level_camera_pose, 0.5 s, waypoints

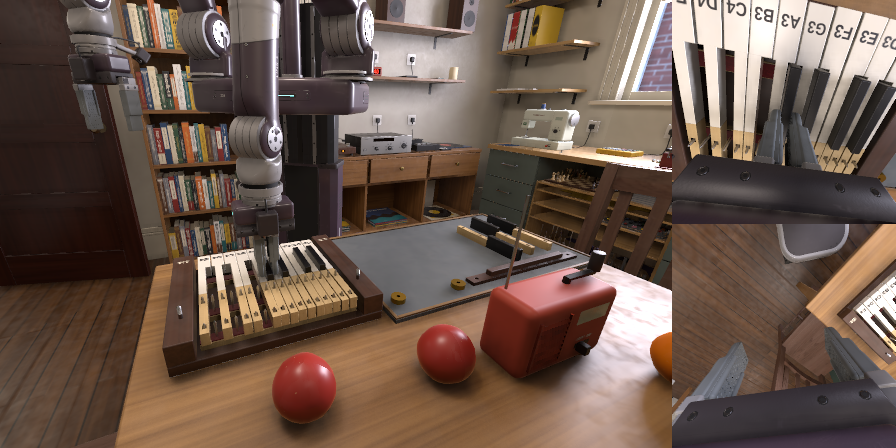R -448 45 661, 0 100 0, 96 0 -27, 94. L -120 276 491, 0 100 0, 92 0 38, 10. Base. Camera 341, 0 36 93, 100 -1 0
R388511415500600500596500473094 L470569373500600500592500538010 B500500500

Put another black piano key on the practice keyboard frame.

L470569373500600500592500539025
